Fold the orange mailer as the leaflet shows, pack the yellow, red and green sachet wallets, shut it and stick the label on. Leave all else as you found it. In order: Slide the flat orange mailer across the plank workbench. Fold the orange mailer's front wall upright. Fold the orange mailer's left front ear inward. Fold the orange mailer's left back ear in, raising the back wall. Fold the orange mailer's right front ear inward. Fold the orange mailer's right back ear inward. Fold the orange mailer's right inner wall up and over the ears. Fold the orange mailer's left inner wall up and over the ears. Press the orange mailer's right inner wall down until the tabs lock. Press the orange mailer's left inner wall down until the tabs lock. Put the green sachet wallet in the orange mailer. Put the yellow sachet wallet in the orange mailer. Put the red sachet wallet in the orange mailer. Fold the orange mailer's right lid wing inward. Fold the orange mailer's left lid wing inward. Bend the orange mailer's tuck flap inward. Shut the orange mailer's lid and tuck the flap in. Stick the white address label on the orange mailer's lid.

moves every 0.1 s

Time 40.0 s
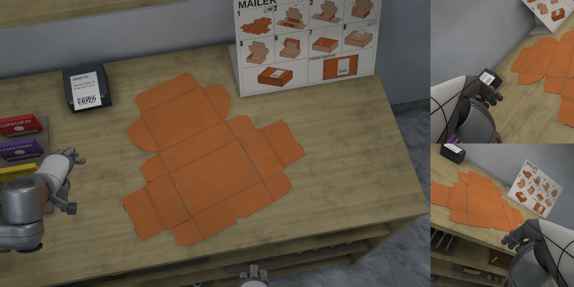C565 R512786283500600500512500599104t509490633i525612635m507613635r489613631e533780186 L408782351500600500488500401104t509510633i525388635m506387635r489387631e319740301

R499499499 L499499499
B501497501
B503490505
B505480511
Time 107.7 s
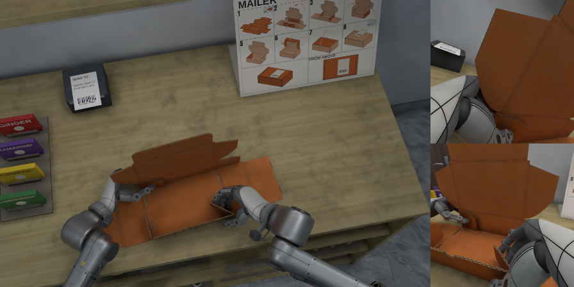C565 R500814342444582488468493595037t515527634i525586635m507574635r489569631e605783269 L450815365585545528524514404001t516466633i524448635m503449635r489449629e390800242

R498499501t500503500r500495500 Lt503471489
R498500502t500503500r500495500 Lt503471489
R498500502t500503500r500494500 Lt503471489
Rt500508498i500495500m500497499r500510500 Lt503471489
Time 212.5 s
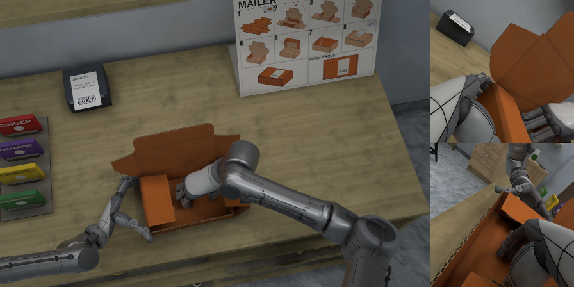C565 R485821353500600501402500482045t514520634i525581635m506581635r488582631e581769311 L453811347595525517520488403104t506539615i525359613m507359614r489360612e356739280

L502499500t499492506
Rm501500500 L502499500500501500500t499493505
L502500500t499493505
Ri499505501 L501500500499501500500t499493504
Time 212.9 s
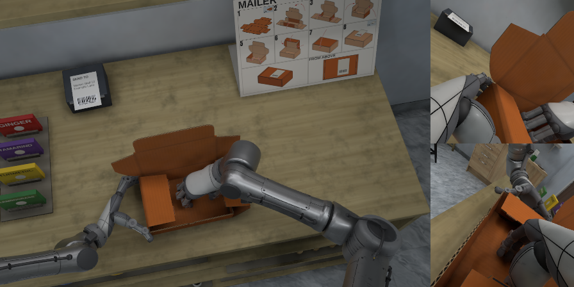C565 R485821353499600501402499482045t514520634i525581635m506581635r488582631e581769311 L453811347596525515519489402104t506537617i525360613m507359614r488360612e356739280

Rt501504500 L501500499499501500500t499494503m500502501
L500500500500502500500t499494503i500504503m500503502
L500500500t499495503i500505504m500504503
L500500499500501500500t499495503m500504503
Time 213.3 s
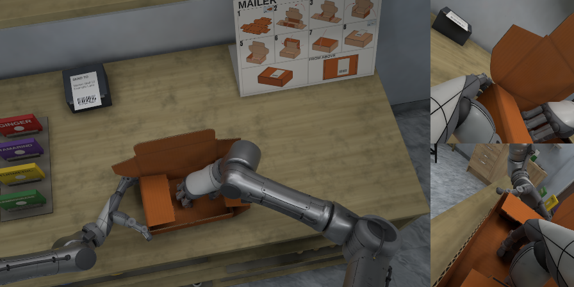C565 R485821353499600501402499482044t514520634i525581635m507581635r488582631e581769311 L452811346596525513516488402104t506533619i525362616m507361615r489360612e355739279

Rt501504501 L500500499499502500500t499495503i500504504m500503503
L500500499t499495503i500505504m500503503r500502501
Ri499504501 L500500498500502500500t499495503i500506505m500505504
L500500498500502500500t498496502i499507504r500502501
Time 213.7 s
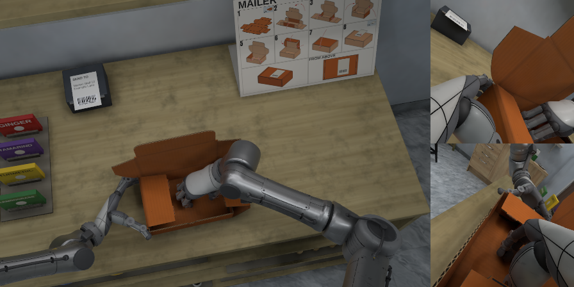C565 R485821353500600501402500482044t514521634i525582636m507581635r488582631e581769311 L451811346596526511514488402104t507529622i525363617m507362617r489361612e354739278

Rt500503500 Lt498497501r500503502
Lt498498501
Lt498498500i500505503
Lt498498500r500503502
Lt497499500
Rt500502499 Lt497499500
Li500502501m500498499r500499500
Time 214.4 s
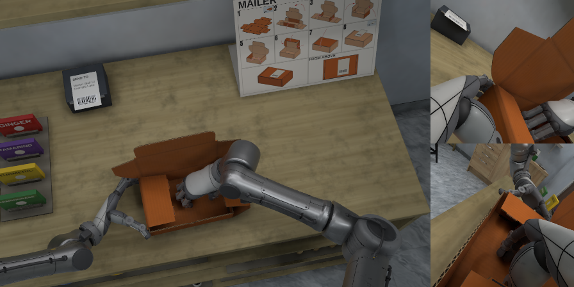C565 R485821353500600501402500481044t514521634i525581636m507581635r488582631e581769311 L451811346596526510514488402104t507528622i525365618m507363618r489362613e354739277

Li500498498m499495498r498495497
Li501495497m498495497r496495497
Li503495497m497499500r496495497
Li504496497m499501502r496497499
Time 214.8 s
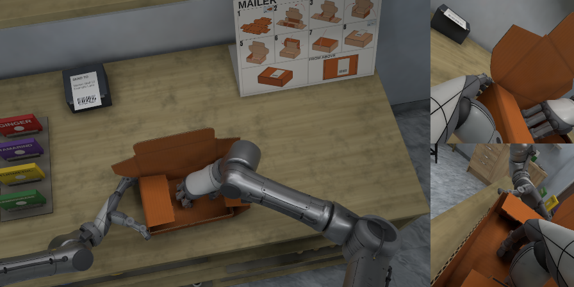C565 R485821353499600501402499481044t514520634i525581636m507581635r488582631e581769311 L451811346596526510513488402104t507528622i527358614m505358616r485356610e354739277

Li504496497r498498499
Li501496496m501501502r500499500
Ri499505500 Li499496496m502501502r501498499
hold
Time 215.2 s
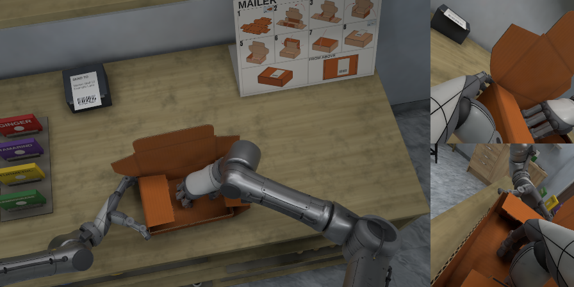C565 R485821353499600501402499481044t514520634i525581635m507581635r488582631e581769311 L451811346596526510513488402104t507528622i528354609m506357618r484354609e354739277

Rt500503501
hold
hold
Ri500503501
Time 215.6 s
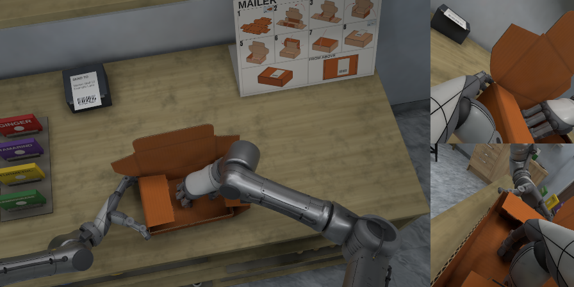C565 R485821353500600501402500482044t514521634i524582635m507581635r488582631e581769311 L451811346596526510513488402104t507528622i528353609m506357618r484353609e354739277

hold
Ri500502501 L500500500500501500500
L499500499
Rt500502500 L498500499500502500500
L498500499
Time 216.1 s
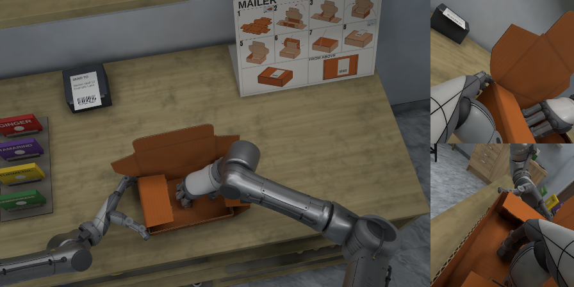C565 R485821353500600501402500482044t514521634i525582635m507581635r488582631e581769311 L451811345596525508512488401104t507528622i528353609m506357618r484353609e353740276

L498501499500502500500i499496496m499499500r500499499
Ri500502501 L498500499m498499500
Rt500501500 L498500499500501501500i500496496m497499500
Li500497497m497500501
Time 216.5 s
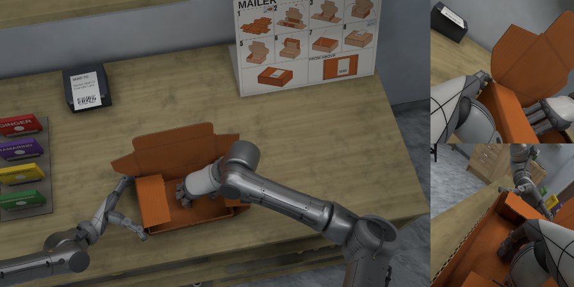C565 R485821353499600501402500482044t514521634i525582636m507581635r488582631e581769311 L450811345596526505509488401104t507528622i527349605m505355618r484352608e352740275

Ri500502500 L500500500500500500500
Lm500501502
Rt500502499
hold
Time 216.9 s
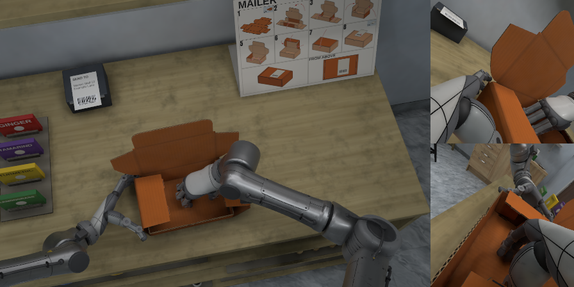C565 R485821353500600501402500482045t514520634i525582635m507581635r488582631e581769311 L449811345596526505509488401104t507528622i527347603m504354618r484352608e352740275

hold
L502500499500499500500
Rt500502500i500501500 L502500498
Rt500506500i500498500m500499500 L503500497499499500500
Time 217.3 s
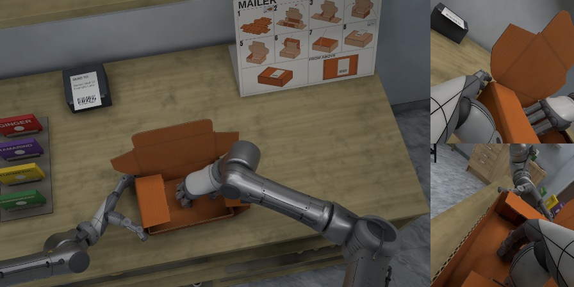C565 R485821353499600501402499482045t514520633i525581635m507581635r488582631e581769311 L450811345596526506510488401104t507528622i527347603m504354618r484352608e352740275

Rt501510499i500495499m500497499
Rt501512499i500494500
Rt501512499 L501500499500500500500
Rt501510499
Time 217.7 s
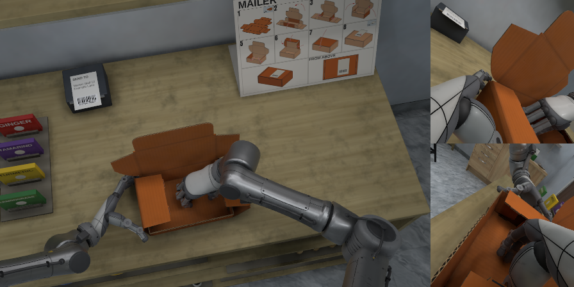C565 R485821354499600501402499482040t514523633i525581635m507578634r488582631e581769311 L450811344596526507510488401104t507528622i527347603m505353618r484352608e353740275

Rt500505500i499495500m500501501 Lt500502499i500499499m501497498
Rt500503500i499497500 Lt500502500m502497498
Rt500501500i499498500m500502501 Lm502496498
Lm502498499
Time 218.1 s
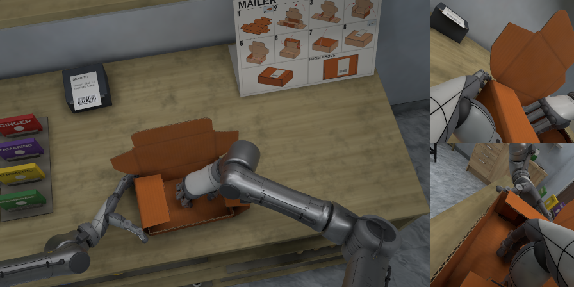C565 R484821354499600501402499482040t514524634i525581635m507579635r488582631e581769311 L450811344596526507510488401104t507529622i527346602m506349616r484352608e352740275

Rt500499500i500499500 Lm501499500
Lm500500501
Lm499501502
Rt500499500 Lm498501502
